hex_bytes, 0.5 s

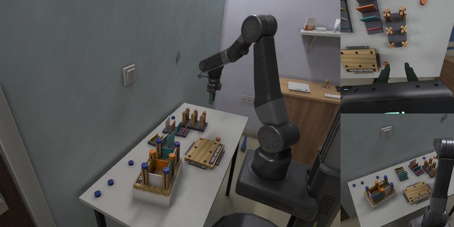R 256 537 1165, 1 100 -1, 41 0 91, 40. Base. Camera 747, 0 47 88, 100 -1 0

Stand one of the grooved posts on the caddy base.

A4670B9A280380B7E0A1C800800800
